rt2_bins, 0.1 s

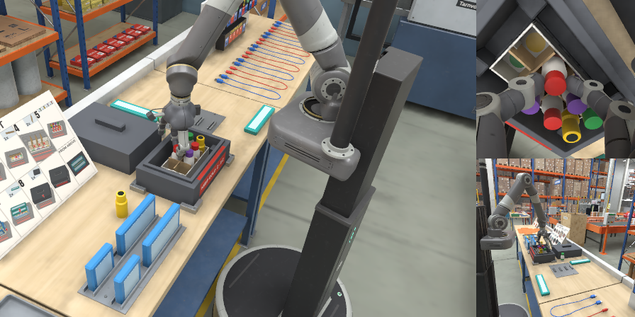R 413 259 120, 3 -2 -100, 85 -53 4, 21, tips 0 -24 175, 30 95 176, 0 20 177, -30 95 176. Base. Camera -308 1117 965, 39 -69 -61, -81 -57 12

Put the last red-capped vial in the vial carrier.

0 128 128 129 128 128 128 213 128 127 128 128 128 128 128 129 128 128 128 128 128 128 128
